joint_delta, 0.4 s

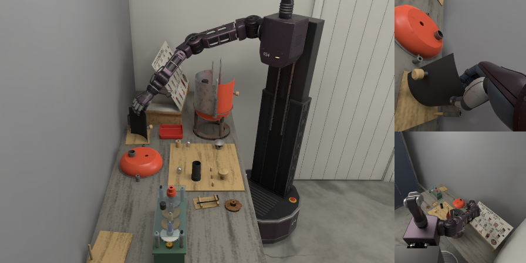R joints 68 47 -101 52 50 -18 28, 633 -412 150, 17 -32 -93, 98 16 12, 22, tips 12 22 105, 18 57 105, 3 57 105, -10 57 102, -23 59 92. Torso joints 800. Base. Camera 1578 812 983, -64 -56 -52, -67 74 3

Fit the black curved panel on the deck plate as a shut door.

R494491493479522516487501t500500499i500501499m500500500r500499499l500500500 B500500500
